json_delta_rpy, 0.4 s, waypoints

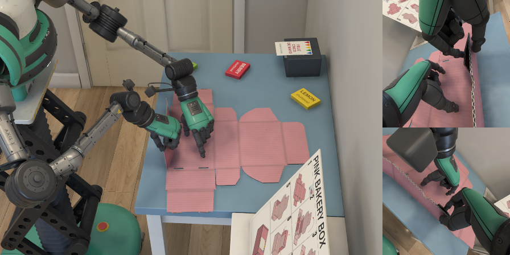R 402 -79 912, -4 -1 -100, 96 27 -4, 4, tips 16 32 124, 16 59 125, 7 45 63, -10 43 56, -22 42 51. L 472 -16 865, 1 -1 -100, -52 85 -1, 61, tips 14 6 124, 15 -97 125, 6 -44 72, -10 -41 64, -22 -39 58. Base. Camera 623 -1271 2080, -9 73 -67, 100 8 -5

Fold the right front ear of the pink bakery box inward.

{"right": {"position": {"x": 13.2, "y": -2.2, "z": 2.3}, "rotation": {"roll": -0.4, "pitch": 0.8, "yaw": 0.0}, "grip": 0.35, "thumb": {"thumb_x": -1.2, "thumb_y": -17.5, "thumb_z": -0.1}, "index": {"index_x": -0.8, "index_y": 25.1, "index_z": 0.1}, "middle": {"middle_x": -1.0, "middle_y": -1.3, "middle_z": 7.6}, "ring": {"ring_x": 0.0, "ring_y": -2.5, "ring_z": 7.4}, "little": {"little_x": 1.1, "little_y": -2.1, "little_z": 4.7}}, "left": {"position": {"x": -2.1, "y": 5.0, "z": -20.4}, "rotation": {"roll": 0.5, "pitch": 0.5, "yaw": 0.1}, "grip": 0.47, "thumb": {"thumb_x": 0.2, "thumb_y": -6.3, "thumb_z": 1.1}, "index": {"index_x": 0.2, "index_y": 3.1, "index_z": 0.7}, "middle": {"middle_x": 0.0, "middle_y": 0.0, "middle_z": 0.2}, "ring": {"ring_x": 0.0, "ring_y": 0.0, "ring_z": 0.7}, "little": {"little_x": 0.4, "little_y": 0.1, "little_z": -0.1}}, "base": {"forward": 0.1, "left": 0.0, "turn_left": 0.0}}
